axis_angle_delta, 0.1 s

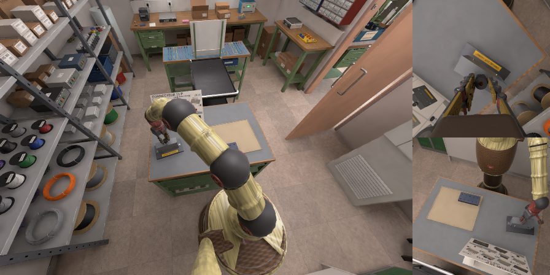R 633 366 146, 0 -1 -100, -69 72 0, 34. Base. Camera 49 182 1027, 52 -12 -85, -22 -98 0

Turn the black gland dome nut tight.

position: 0.0 0.0 0.0; rotation: 0.03 0.97 0.22 0.2; gripper: 4.5
base: 0.0 0.0 0.0
